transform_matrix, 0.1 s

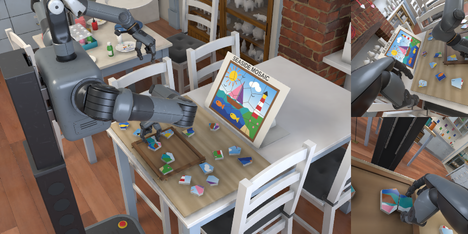R 345 88 765, 0 0 -100, -94 34 0, 23, tips 16 18 124, 26 71 125, 6 44 66, -13 42 59. L 475 352 1017, -1 0 -100, -71 70 0, 26, tips 17 -17 124, 26 -75 125, 6 -43 75, -13 -40 66. Base. Camera -150 -1223 1903, 35 73 -59, 88 -47 -6
right matrix: -0.337 -0.942 -0.004 0.345 -0.942 0.337 -0.004 0.088 0.005 0.002 -1.000 0.765; gripper: 0.023; thumb: 0.016 0.018 0.124; index: 0.026 0.071 0.125; middle: 0.006 0.044 0.066; ring: -0.013 0.042 0.059
left matrix: -0.701 -0.713 -0.006 0.475 -0.713 0.701 0.000 0.352 0.004 0.004 -1.000 1.017; gripper: 0.026; thumb: 0.017 -0.017 0.124; index: 0.026 -0.075 0.125; middle: 0.006 -0.043 0.075; ring: -0.013 -0.040 0.066
base: 0.000 0.000 0.000

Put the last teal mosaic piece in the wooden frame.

right gripper: 0.026; thumb: 0.016 0.015 0.124; index: 0.026 0.074 0.125; middle: 0.006 0.044 0.067; ring: -0.013 0.041 0.060
left middle: 0.006 -0.043 0.074
